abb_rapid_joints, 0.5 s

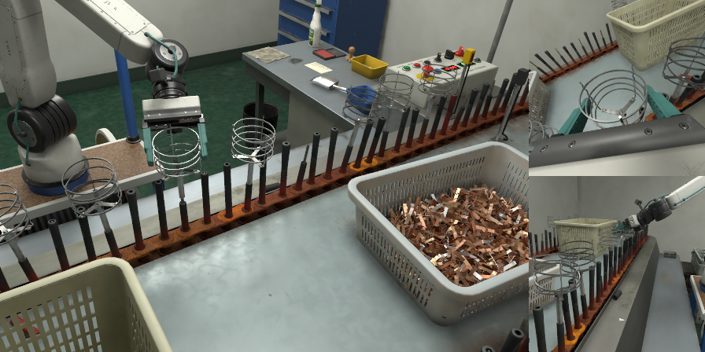R joints -35 -2 123 -78 47 108, 763 142 384, 82 -29 -48, -35 -94 -2, 91. Camera 1458 -124 869, -67 45 -59, 54 84 3
MoveAbsJ [-34.6,-1.8,122.6,-77.7,46.7,107.5], vmax, fine, tool0;
g_MoveTo 91.1;

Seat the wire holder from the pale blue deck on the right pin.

MoveAbsJ [-34.8,-1.1,123.7,-79.3,46.4,110.0], vmax, fine, tool0;
g_MoveTo 81.0;
